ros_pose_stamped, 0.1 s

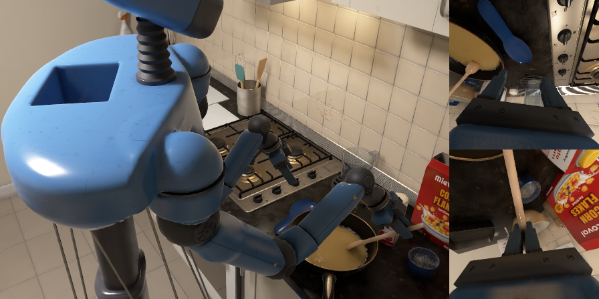R 680 49 189, 66 -17 -73, 51 82 27, 12. L 416 386 167, 49 -2 -87, 4 100 0, 70. Base. Camera 108 -810 1066, 6 84 -55, 100 -8 -2
right_pose: {position: {x: 0.6802, y: 0.0488, z: 0.1886}, orientation: {x: 0.300, y: 0.880, z: 0.027, w: 0.366}}
right_gripper: {position: 0.0120}
left_pose: {position: {x: 0.4159, y: 0.3855, z: 0.1672}, orientation: {x: 0.020, y: 0.967, z: -0.005, w: 0.256}}
left_gripper: {position: 0.0699}
base: {forward: 0.0000, left: 0.0000, turn_left: 0.000}

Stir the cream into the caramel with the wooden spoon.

right_pose: {position: {x: 0.6681, y: 0.0882, z: 0.1890}, orientation: {x: 0.299, y: 0.881, z: 0.029, w: 0.367}}
right_gripper: {position: 0.0002}
left_pose: {position: {x: 0.4152, y: 0.3860, z: 0.1674}, orientation: {x: 0.020, y: 0.966, z: -0.005, w: 0.256}}
base: {forward: -0.0001, left: 0.0001, turn_left: 0.000}
